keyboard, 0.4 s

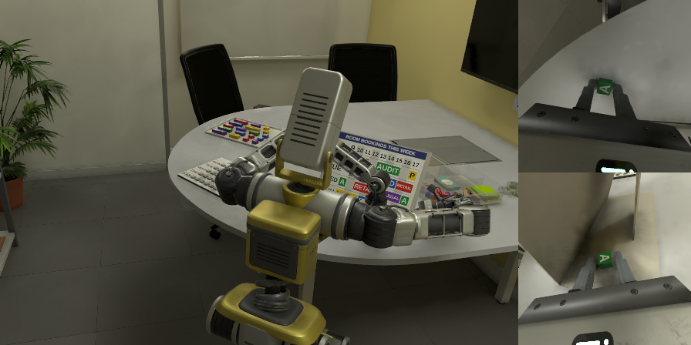R 529 873 1449, -89 42 19, 22 0 98, 35. L 399 875 1328, 1 100 0, -75 1 66, 33. Base. Camera 896, 2 44 90, 100 -4 0

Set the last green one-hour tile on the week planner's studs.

R> a3 f2 L> f3
